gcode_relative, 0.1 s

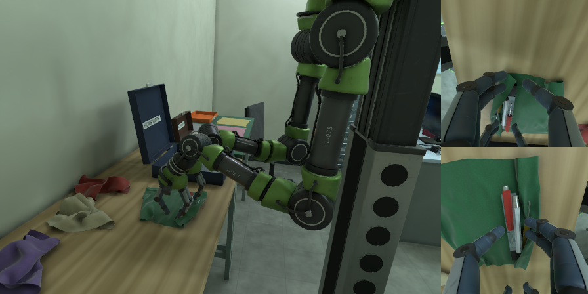R 473 -36 872, 0 0 -100, -100 -1 0, 33, tips 0 -25 146, 12 25 147, -12 25 147. L 479 118 887, 0 -3 -100, 100 4 0, 25, tips 0 22 145, 12 -21 146, -12 -21 146. Base. Camera 219 847 1356, 15 -94 -31, -98 -18 5

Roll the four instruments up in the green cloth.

T1 G91 G1 X-1.7 Y-8.6 Z0.3
T2 G91 G1 X0.7 Y-2.1 Z-2.9 A0.0 B0.0 C0.0 S25.7
